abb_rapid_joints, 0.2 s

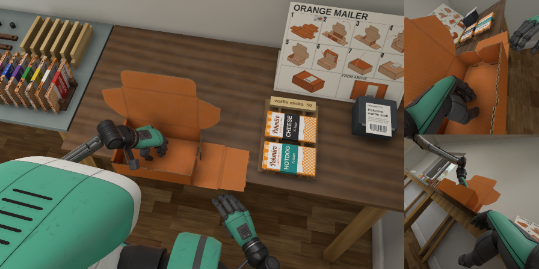R joints -22 13 14 94 122 -57 -115, 368 -215 696, 58 52 -63, 48 41 78, 76, tips 15 1 125, 21 92 126, 4 93 125, -12 92 122, -28 95 107. L joints 35 27 -45 104 38 -66 0, 483 17 778, 1 0 -100, -67 74 -1, 18, tips 15 -30 125, 21 -63 126, 4 -64 125, -12 -64 121, -27 -67 109. Torso joints 231. Base. Camera -78 -252 1890, 51 11 -85, 20 -98 -1
T_ROB_R: MoveAbsJ [-21.9,12.9,13.6,94.0,122.1,-56.7,-115.0], vmax, fine, tool0;
T_ROB_R: g_MoveTo 76.3;
T_ROB_R: Set_thumb [15.0,1.2,124.8];
T_ROB_R: Set_index [21.0,92.4,125.7];
T_ROB_R: Set_middle [4.1,92.8,125.3];
T_ROB_R: Set_ring [-12.4,92.2,121.6];
T_ROB_R: Set_little [-27.6,95.2,106.9];
T_ROB_L: MoveAbsJ [35.4,26.6,-45.0,104.1,38.2,-66.4,0.0], vmax, fine, tool0;
T_ROB_L: g_MoveTo 18.2;
T_ROB_L: Set_thumb [15.3,-30.0,124.6];
T_ROB_L: Set_index [21.1,-62.6,125.8];
T_ROB_L: Set_middle [4.0,-63.8,125.1];
T_ROB_L: Set_ring [-12.5,-63.9,121.3];
T_ROB_L: Set_little [-27.5,-66.6,109.0];
Set_torso [230.7];
Set_base [0.0,0.0,0.0];

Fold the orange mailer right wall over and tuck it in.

T_ROB_R: MoveAbsJ [-18.9,13.5,11.7,92.4,121.8,-55.2,-114.5], vmax, fine, tool0;
T_ROB_R: g_MoveTo 71.9;
T_ROB_R: Set_thumb [15.0,4.2,124.8];
T_ROB_R: Set_index [21.0,89.4,125.7];
T_ROB_R: Set_middle [4.1,87.8,125.3];
T_ROB_R: Set_ring [-12.4,87.2,121.6];
T_ROB_R: Set_little [-27.6,91.2,107.9];
T_ROB_L: MoveAbsJ [34.6,26.8,-45.3,103.2,38.0,-65.2,-0.6], vmax, fine, tool0;
T_ROB_L: g_MoveTo 25.8;
T_ROB_L: Set_thumb [15.0,-22.7,125.4];
T_ROB_L: Set_index [21.4,-63.4,126.1];
T_ROB_L: Set_middle [4.0,-63.9,125.2];
T_ROB_L: Set_ring [-12.5,-63.8,121.3];
T_ROB_L: Set_little [-27.4,-66.5,108.9];
